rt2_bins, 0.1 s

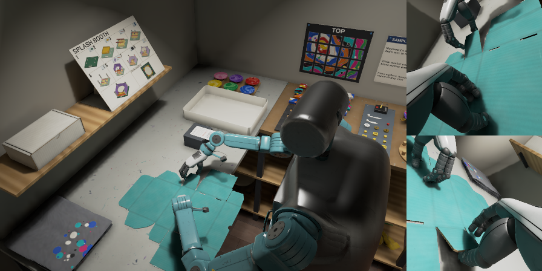R 577 -157 34, 14 19 -97, 61 76 24, 36, tips 15 21 124, 21 72 125, 4 72 125. L 500 27 17, 0 -1 -100, -66 75 -1, 32, tips 15 -24 124, 21 -70 125, 4 -71 125. Base. Camera 0 692 1129, 39 -66 -64, -88 -47 -5

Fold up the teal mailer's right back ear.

0 128 130 132 128 128 128 160 128 128 128 128 128 128 128 128 128 128 128 128 128 128 128 162 128 128 128 128 128 128 128 128 128 128 128 128
